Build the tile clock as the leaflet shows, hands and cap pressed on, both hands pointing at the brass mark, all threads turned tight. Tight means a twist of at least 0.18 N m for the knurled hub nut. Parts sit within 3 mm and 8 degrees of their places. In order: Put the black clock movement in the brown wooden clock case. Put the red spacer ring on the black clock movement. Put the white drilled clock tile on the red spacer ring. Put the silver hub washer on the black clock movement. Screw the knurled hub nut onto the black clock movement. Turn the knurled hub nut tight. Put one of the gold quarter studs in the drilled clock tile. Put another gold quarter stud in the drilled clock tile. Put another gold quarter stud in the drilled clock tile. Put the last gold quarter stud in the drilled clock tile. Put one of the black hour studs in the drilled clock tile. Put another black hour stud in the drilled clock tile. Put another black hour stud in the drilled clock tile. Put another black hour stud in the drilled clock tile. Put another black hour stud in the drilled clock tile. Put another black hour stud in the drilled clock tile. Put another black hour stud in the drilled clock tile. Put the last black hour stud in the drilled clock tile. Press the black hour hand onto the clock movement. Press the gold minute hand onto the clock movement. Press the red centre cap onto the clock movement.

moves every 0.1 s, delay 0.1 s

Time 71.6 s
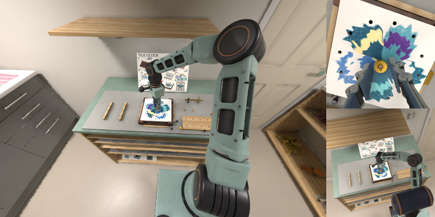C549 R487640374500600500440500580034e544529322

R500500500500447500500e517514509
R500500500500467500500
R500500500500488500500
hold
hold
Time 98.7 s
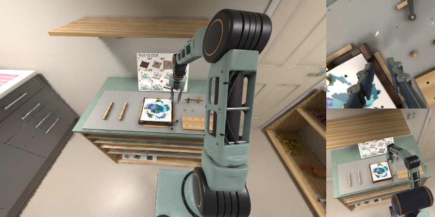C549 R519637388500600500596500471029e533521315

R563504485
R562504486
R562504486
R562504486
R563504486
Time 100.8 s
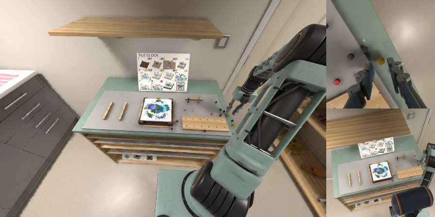C549 R612644368500600500596500471029e573526306

R500515501
R500509500
hold
R500500500
R500500500500500500480
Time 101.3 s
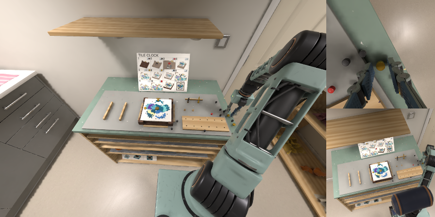C549 R613650368500600500596500471029e574529308

Re503500498
hold
R500500500
hold
hold
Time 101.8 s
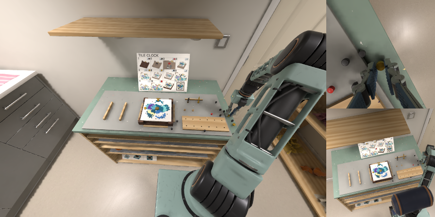C549 R613650368500600500596500471016e575529308

hold
hold
R498492500
R494483499
R480472498
R465466497
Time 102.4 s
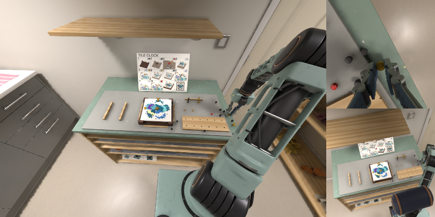C549 R612648368500600500596500471016e573527307

R450472495
R440483493
R436493493
R434498493
R434500493
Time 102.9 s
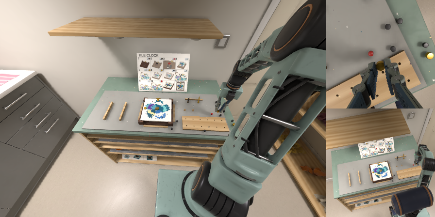C549 R584635365501600501596499471016e557514298

R435500493
R434500493
R434501494
R434501494
R434500493
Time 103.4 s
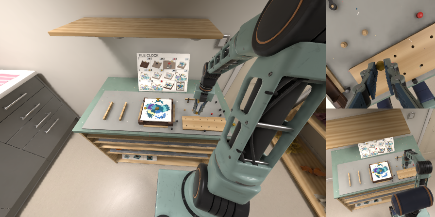C549 R548635361501600500596499471016e543509294

R435500493
R435500494
R435501493
R434501493
R438500494
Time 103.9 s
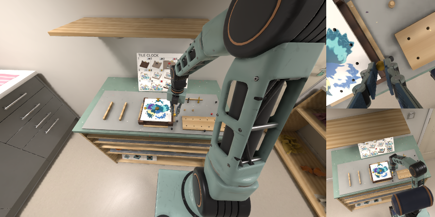C549 R515635357501600500596499471016e531508293

R445500495e485505508
R460501496e490504507
R476501497e493503504
R489500499e497501501
hold
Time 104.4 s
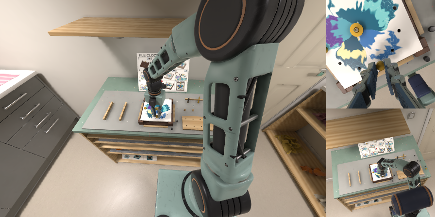C549 R487636354500600500596499471016e524511297

hold
hold
hold
hold
R500502500
R500504499
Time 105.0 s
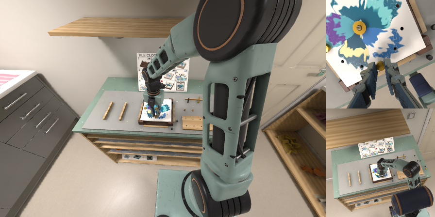C549 R486635354500600500596500471016e523511297

R500506499
R500507500
R500508500
R500508500
R500505500
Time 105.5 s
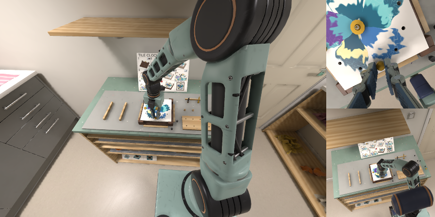C549 R486639353500600499596500471016e523512298

hold
R500500500
hold
R500500500500500500512
hold
hold
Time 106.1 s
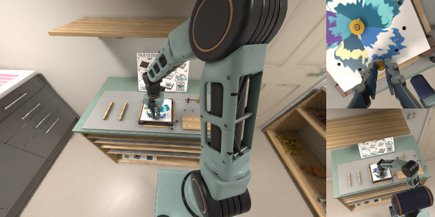C549 R486640354500600500596500471016e522512299

hold
hold
hold
R503493500
R509487500500500500503
R526488499
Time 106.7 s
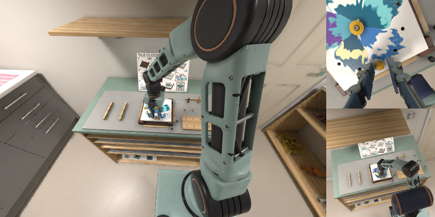C549 R487638353500600500596500471028e523512298

R545494498
R558499497
R563502497
R565504497
R565505497
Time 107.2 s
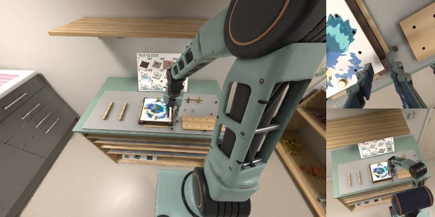C549 R511636353499600500596501471031e532507291

R564504497
R565504497
R564504496
R565505496
R565504497
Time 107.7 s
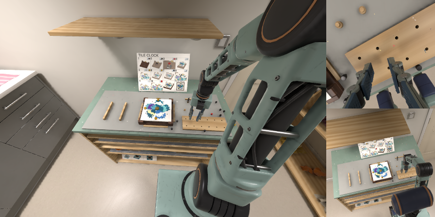C549 R550639351499600500596501471031e542507289

R565504498
R564505498
R566505497e529509506
R565504497
R564504497
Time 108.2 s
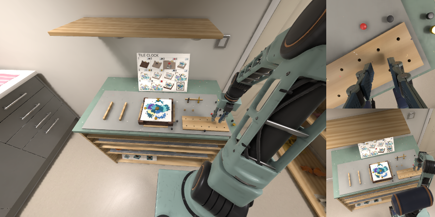C549 R586641350499600500596501471031e556511292

R559504497
R553504498
R540503498
R525502499
R510500500
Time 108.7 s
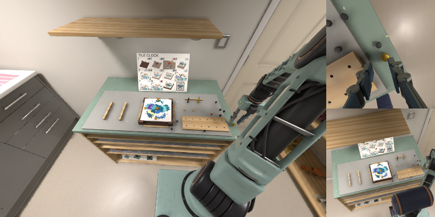C549 R613643349499600500596501471031e570518295

hold
R500500500
R500500500
R500501500
R500507501
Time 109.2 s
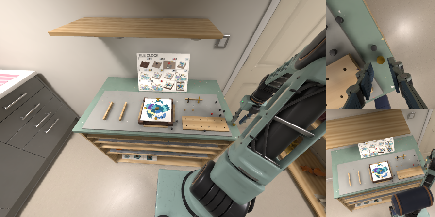C549 R615643349500600500596500471031e571519296

R501514502
R501517502
R501515501
R500509500
hold
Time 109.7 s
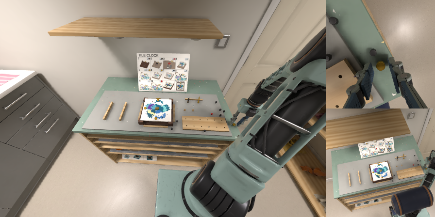C549 R615650350500600500596500471031e574522299

hold
R500500500500500500477
R500500500
hold
hold
hold
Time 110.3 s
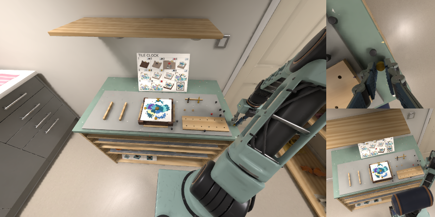C549 R615650350500600500596500471017e574522299

hold
hold
hold
R499492500
R496484501
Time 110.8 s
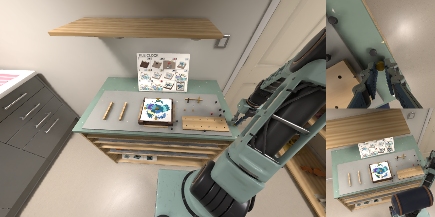C549 R615650350500600500596500471016e574522299

R481479505
R464479509
R449485512
R441493513500500500500
R438497514
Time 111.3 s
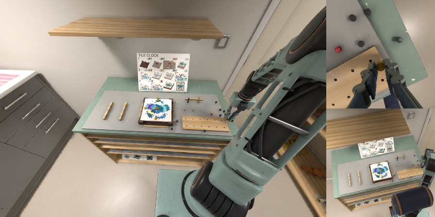C549 R597641354501600500596499471016e564515296

R438496514
R438496514
R437497515
R437497515
R437496515
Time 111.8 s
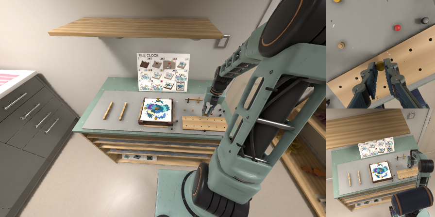C549 R563639361501600500596499471016e549511296

R438496514
R437496515
R437497515
R438497514e483505511
R442497514e484506511
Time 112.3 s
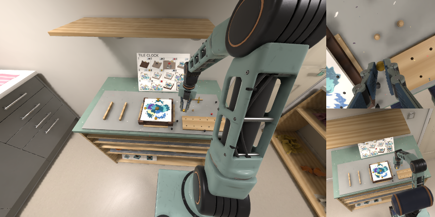C549 R528637369501600500596499471016e537512300

R448497512e484507511
R462498509
R478498506
R490499503
hold
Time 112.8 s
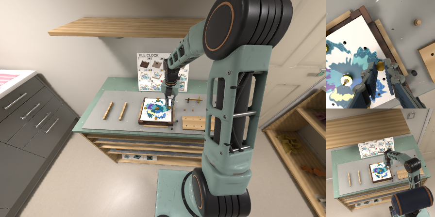C549 R507636373500600500596500471016e530515305

hold
hold
hold
hold
R500503500
R500505500
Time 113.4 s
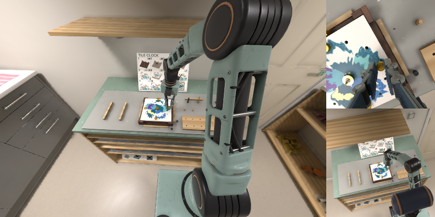C549 R507636373500600500596500471016e530515305

R501507500
R501507500
R500508500
R500508500
R500506500
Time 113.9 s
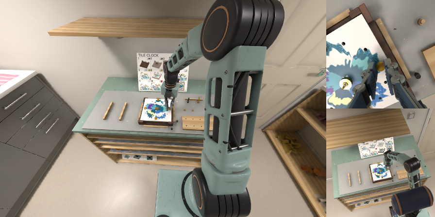C549 R507639373500600500596500471016e529516307

hold
hold
R500501500500500500513
hold
hold
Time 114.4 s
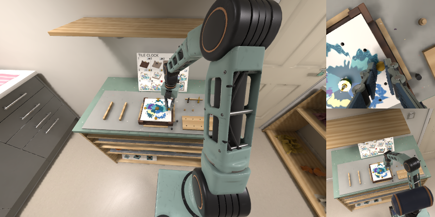C549 R507641373500600500596500471021e529516308

hold
hold
hold
R502492498500502500497
R505485493500507500500
R513487480500519500500
